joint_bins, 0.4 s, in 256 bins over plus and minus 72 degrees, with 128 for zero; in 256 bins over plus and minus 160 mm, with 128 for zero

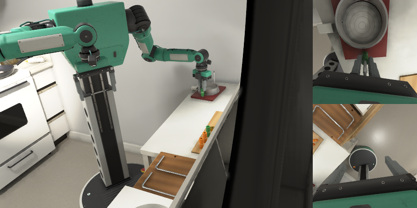R joints 98 39 -92 118 -83 90 -101, 485 -125 370, 0 0 -100, 0 -100 0, 110. L joints -46 23 48 119 45 -93 77, 150 589 70, -1 1 -100, 98 21 0, 19. Torso joints 795. Base. Camera 1375 -326 724, -81 39 -43, 48 87 -11

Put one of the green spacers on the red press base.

128 128 128 128 128 128 128 255 128 128 128 127 127 129 128 0 128 128 128 128
